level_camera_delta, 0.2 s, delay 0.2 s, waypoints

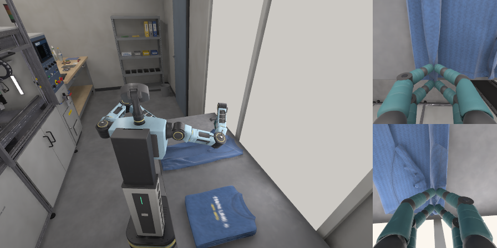R 278 846 1186, -1 100 6, -27 -6 96, 0, tips 18 -6 132, 19 10 132, -19 6 133, -19 -9 132. L -197 938 1051, 0 100 2, 26 2 -96, 0, tips 19 5 132, 19 -10 132, -19 -8 132, -19 7 132. Base. Camera 1810, 0 56 83, 100 -1 0

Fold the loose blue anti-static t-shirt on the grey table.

R510528464506500502500t500531478i500458467m500458464r500542466 L501507494504500501500t500470479i500543465m500543465r500460467 B500500500
